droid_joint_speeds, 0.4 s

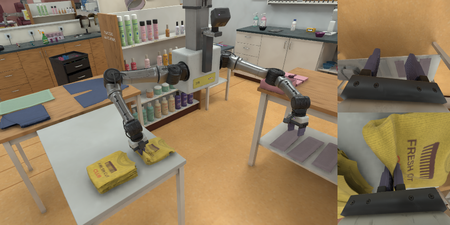R joints 64 109 -97 109 97 -58 -7, 228 -604 41, 0 14 -99, -4 99 14, 6. L joints 77 24 -82 64 76 -80 -67, 678 162 84, 13 -5 -99, -94 31 -14, 57. Torso joints 272. Base. Camera 1094 -980 831, -72 48 -51, 58 82 -5

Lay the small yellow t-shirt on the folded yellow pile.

[0.00, 0.02, -0.01, 0.00, 0.01, 0.01, -0.01, 0.98, 0.00, 0.00, 0.00, 0.00, 0.00, 0.00, 0.00, 0.40, 0.000, 0.000, 0.000, 0.010]
